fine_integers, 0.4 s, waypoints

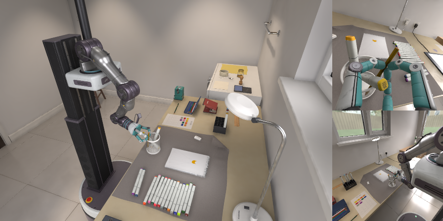R 396 -82 124, 94 -23 -25, -29 -93 -21, 6, tips 0 -12 111, 7 4 111, -7 4 110. Camera 765 -816 795, -29 80 -52, 94 33 -2
39648,-8206,12416,24056,-5659,19182,553,0,-1222,11105,659,380,11103,-741,428,11025

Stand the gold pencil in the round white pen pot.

39630,-8111,12196,24076,-5689,19194,0,0,-967,10946,659,380,10853,-692,428,10875
